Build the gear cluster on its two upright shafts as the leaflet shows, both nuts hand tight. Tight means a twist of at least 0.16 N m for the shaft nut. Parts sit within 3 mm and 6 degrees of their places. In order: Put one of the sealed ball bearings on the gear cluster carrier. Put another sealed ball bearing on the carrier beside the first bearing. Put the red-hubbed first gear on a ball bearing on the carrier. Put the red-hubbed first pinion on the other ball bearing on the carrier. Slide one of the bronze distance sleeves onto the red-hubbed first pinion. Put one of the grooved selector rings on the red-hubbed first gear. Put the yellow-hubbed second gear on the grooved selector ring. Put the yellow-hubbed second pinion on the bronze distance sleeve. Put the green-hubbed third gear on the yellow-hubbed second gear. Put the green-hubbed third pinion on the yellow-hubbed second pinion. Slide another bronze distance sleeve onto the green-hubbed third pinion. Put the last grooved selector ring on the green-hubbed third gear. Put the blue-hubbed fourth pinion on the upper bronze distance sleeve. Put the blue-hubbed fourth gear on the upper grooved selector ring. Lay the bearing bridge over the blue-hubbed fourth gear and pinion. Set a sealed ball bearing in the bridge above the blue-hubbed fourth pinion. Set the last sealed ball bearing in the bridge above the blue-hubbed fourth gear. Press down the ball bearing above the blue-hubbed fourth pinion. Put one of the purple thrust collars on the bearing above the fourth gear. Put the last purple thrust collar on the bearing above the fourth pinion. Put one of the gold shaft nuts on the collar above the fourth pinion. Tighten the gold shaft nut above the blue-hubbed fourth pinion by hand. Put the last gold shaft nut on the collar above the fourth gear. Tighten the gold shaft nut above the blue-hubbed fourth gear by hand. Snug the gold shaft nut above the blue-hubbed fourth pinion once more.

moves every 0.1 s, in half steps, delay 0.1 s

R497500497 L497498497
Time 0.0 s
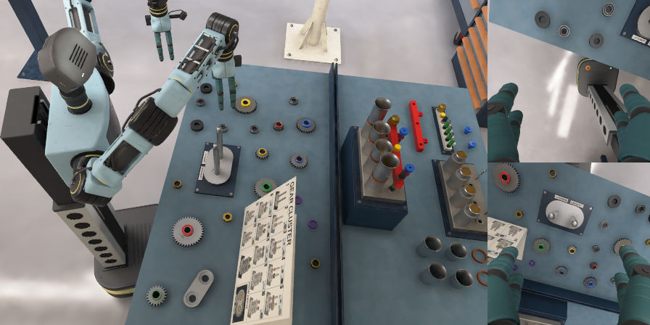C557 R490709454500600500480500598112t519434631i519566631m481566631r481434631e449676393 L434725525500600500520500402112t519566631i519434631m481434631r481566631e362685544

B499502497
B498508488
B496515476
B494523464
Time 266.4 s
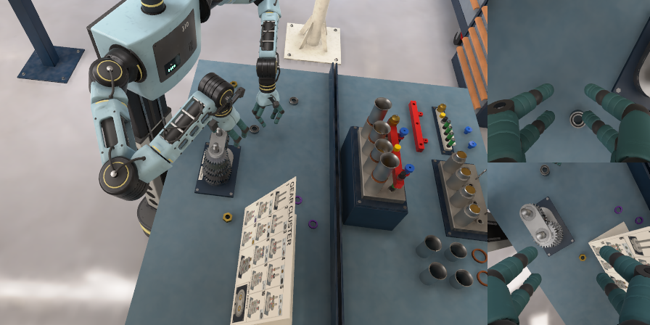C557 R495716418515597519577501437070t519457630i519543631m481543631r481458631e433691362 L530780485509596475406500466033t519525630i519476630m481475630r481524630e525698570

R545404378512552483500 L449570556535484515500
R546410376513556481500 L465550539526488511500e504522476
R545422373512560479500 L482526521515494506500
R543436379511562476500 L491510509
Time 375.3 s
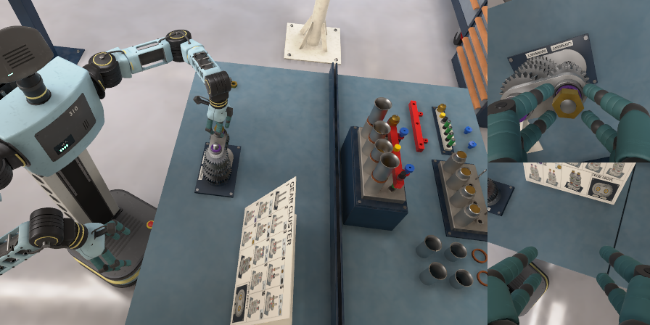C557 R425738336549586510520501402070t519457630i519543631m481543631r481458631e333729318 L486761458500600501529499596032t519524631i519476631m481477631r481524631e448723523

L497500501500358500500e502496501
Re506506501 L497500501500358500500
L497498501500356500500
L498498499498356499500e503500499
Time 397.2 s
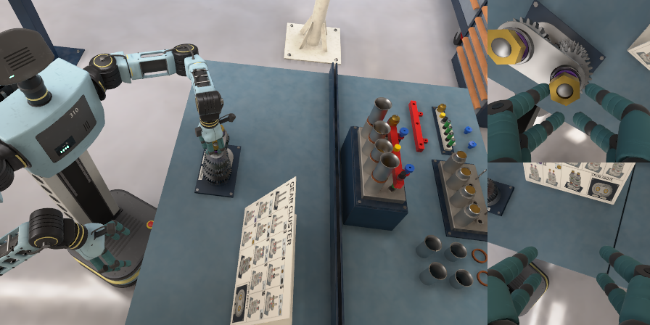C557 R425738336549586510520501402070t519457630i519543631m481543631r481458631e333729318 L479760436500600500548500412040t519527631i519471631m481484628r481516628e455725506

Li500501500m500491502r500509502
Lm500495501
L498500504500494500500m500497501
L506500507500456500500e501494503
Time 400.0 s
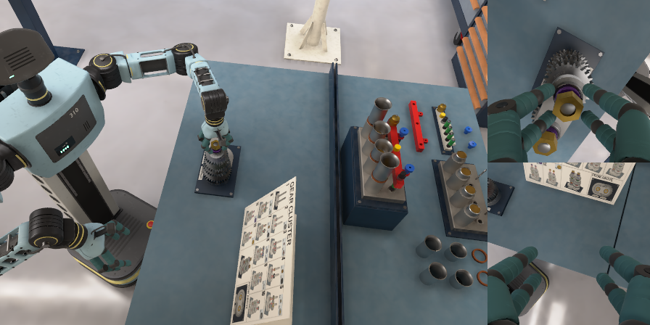C557 R425738336549586510520501402070t519457630i519543631m481543631r481458631e333729318 L483760439499600500409500458031t519523632i519477631m481477631r481524631e455725507

L497498501500374500500t500494499i500504500m500504500r500495500
L497498501500414500500
L497500501t500494499i500504500m500504500
Lt500495500i500504500m500504500r500495500
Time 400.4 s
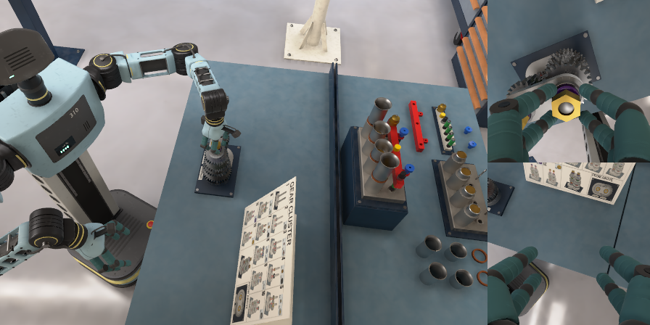C557 R425738336549586511520501402070t519457630i519543631m481543631r481458631e333729318 L483760439499600500455500411023t519518631i519480631m481479631r481520631e454725507

Li500504500m500504500
Lt500496500i500504500m500499500r500496500
Lt500496500i500504500m500499500r500496500
Lt500496500i500504500r500496500
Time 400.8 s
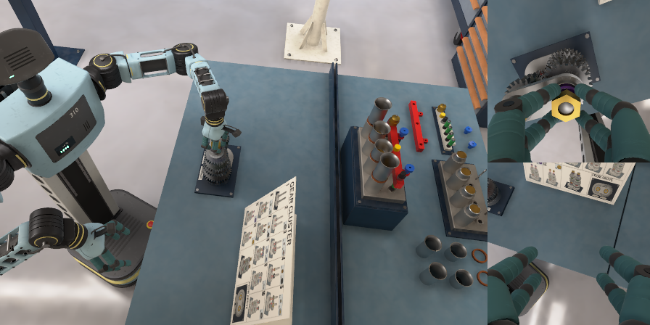C557 R425738336549586510520501402070t519457630i519543631m481543631r481458631e333729318 L483760439499600500457500410014t519513631i519484631m481481631r481515631e454725507

Lt500496500i500504500r500496500
Lt500496500i500505500r500495500
L498500504t500496500i500505500r500495500
Li500506500r500494500
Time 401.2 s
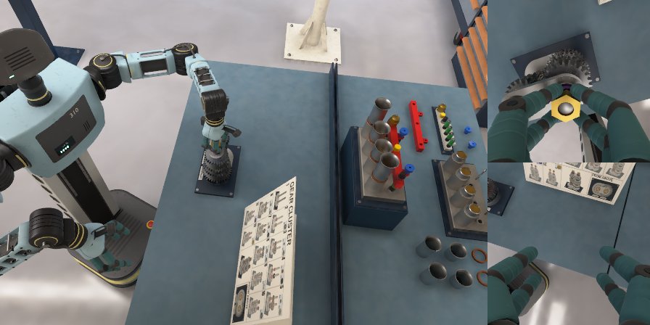C557 R425738336549586511520501402070t519457630i519543631m481543631r481458631e333729318 L483760439499600500457500410007t519509631i519486632m481480631r481512631e455725507

Lt500501500i500507499r500494499
Li500508499r500493499
Li500508499r500493499
Lt500499500i500505498m500501500r500495498
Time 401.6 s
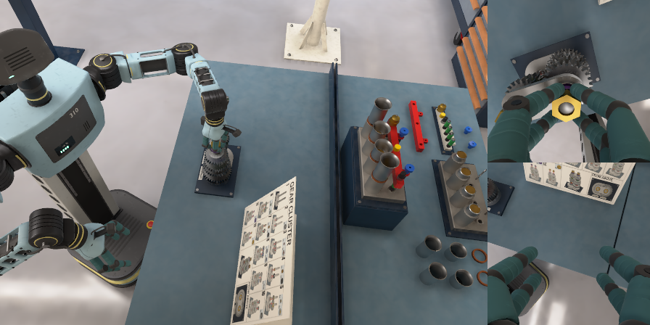C557 R425738336549586511520501402070t519457630i519543631m481543631r481458631e333729318 L483760439499600500457500410005t519509631i519488633m481480631r481511633e454725507

Lt500494497i500512494m500509497r500488494
L499500502501526498500t500489495i500519490m500516494r500481490
L500500504501568498500t500487494i500523488m500519493r500477488
L500498504499606497500m500515494e501496503
L500498504498626499500i500521489
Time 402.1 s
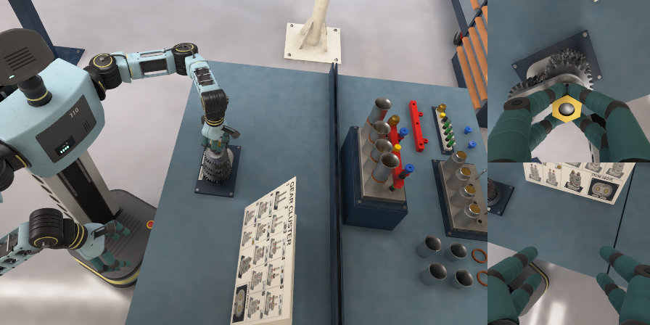C557 R425738336549586511520501402070t519457630i519543631m481543631r481458631e333729318 L483761439500600501443500418000t519506630i519490632m481485630r481510632e454725507

L500498504500632500500t499491496
L501498503500634500500
L501498503500634500500
L503498503498636499500e502496501
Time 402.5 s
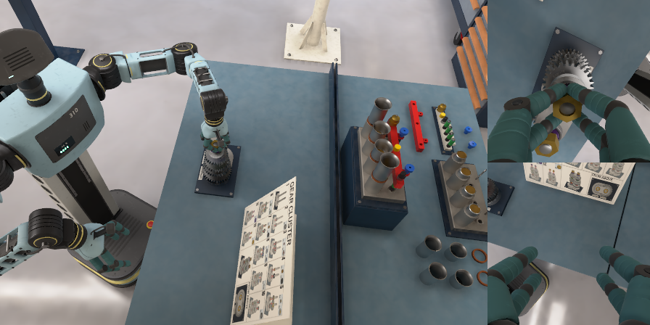C557 R425738336549586511520501402070t519457630i519543631m481543631r481458631e333729318 L483761439500600501402500482000t520505630i519490631m481486630r481510632e454725508

L504498502498634499500
L504498502498634499500
L502498501498634499500
L502498501498634499500
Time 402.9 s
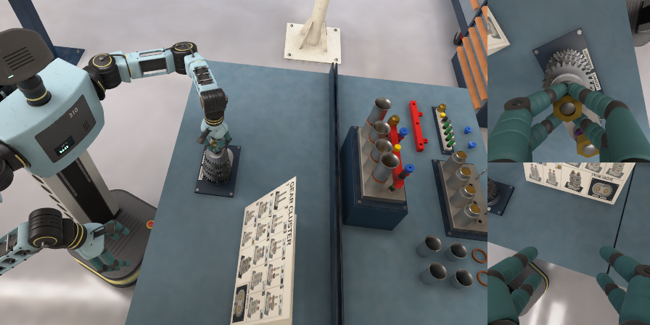C557 R425738336549586511520501402070t519457630i519543631m481543631r481458631e334729318 L482761440500600500420500559000t520505630i519490631m481486629r481510632e454725508

L503498499500634500500e503496499
L503498499501634498500
L503498499500634500500
L501498498498634499500
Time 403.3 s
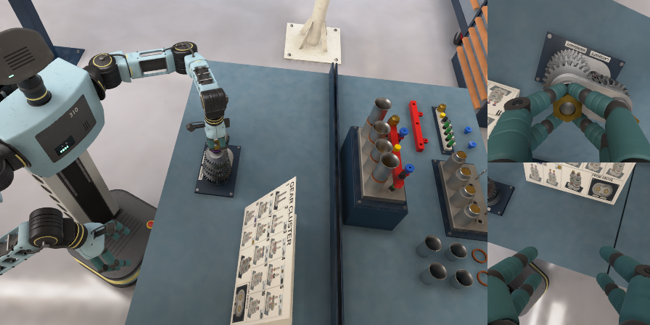C557 R425737336549586510520501402070t519457630i519543631m481543631r481458631e334729318 L483761440500600500489500599000t520505630i519490631m481486629r481510632e454725508

L501498498498634499500
L501498498498636499500e503496499
L499498497500636500500
L499498497500634500500
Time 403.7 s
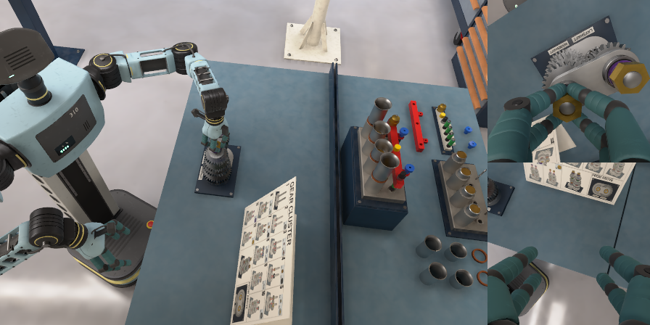C557 R425738336549586510520501402070t519457630i519543631m481543631r481458631e334729318 L483761440500600500565501576000t520505630i519490631m481486629r481510632e454725508

L499498497500634500500
L497498497498634499500
L497498497498634499500e504496495
L496498498500634500500
